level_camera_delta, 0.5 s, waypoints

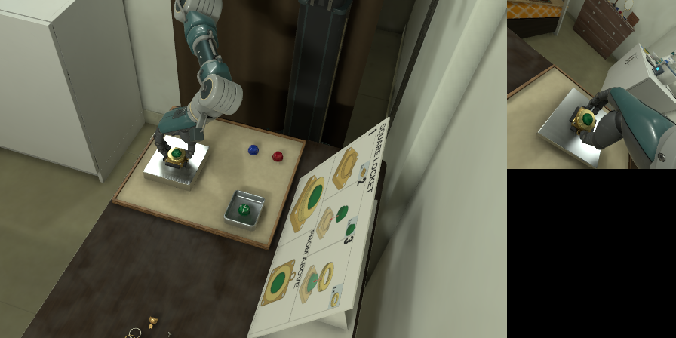R -146 844 758, -1 100 1, -97 -1 25, 40, tips 15 18 125, 24 74 126, 6 73 126, -10 43 56, -22 42 51. Base. Camera 901, 3 77 64, 100 -4 0

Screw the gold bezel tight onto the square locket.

R498497498501414499510t500497500i500505500m500507500r500498506l501497507 B500500500
